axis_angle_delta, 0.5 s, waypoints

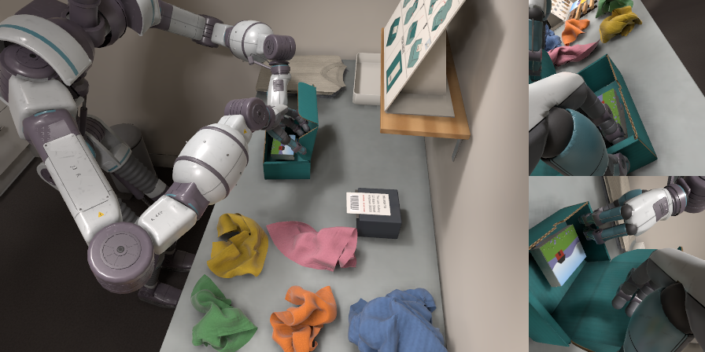R 637 28 954, 67 10 -74, -14 99 0, 65, tips 21 14 154, 30 99 155, 5 100 155. L 527 206 862, 0 0 -100, -21 98 0, 4, tips 21 -45 152, 30 -68 154, 6 -70 154. Base. Camera 774 -873 1728, -19 68 -71, 98 21 -7

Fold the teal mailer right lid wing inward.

right position: -0.2 5.5 -0.5; rotation: 0.09 0.75 0.65 5.0; gripper: 6.2; thumb: -0.1 0.3 -0.1; index: 0.0 0.0 0.0; middle: 0.0 0.0 0.0
left position: 0.0 0.0 -0.7; rotation: 0.27 0.89 -0.36 0.3; gripper: 0.0; thumb: 0.3 -2.6 -1.0; index: -0.1 1.7 -0.7; middle: 0.1 0.8 -0.4
base: 0.0 0.0 0.0
